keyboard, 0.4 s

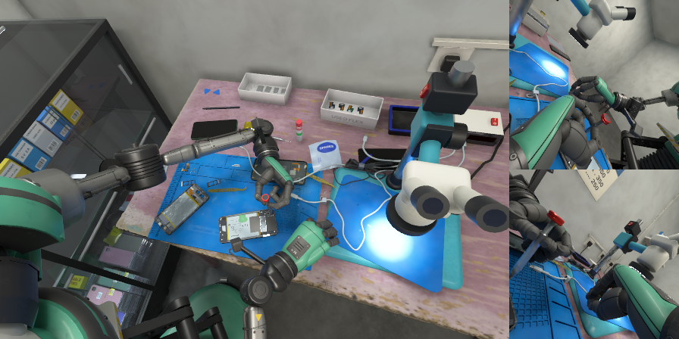R 61 646 214, 49 79 37, 56 -61 56, 0, tips 14 39 124, 22 48 125, 4 50 125, -12 51 122, -28 53 109. L -65 611 265, -45 14 -88, -89 -3 45, 0, tips 18 -37 106, 19 -54 108, 6 -46 62, -10 -43 56, -22 -42 51. Camera 694, -13 84 52, 99 15 0

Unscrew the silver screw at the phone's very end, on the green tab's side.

L> d4 f3 s2 i1
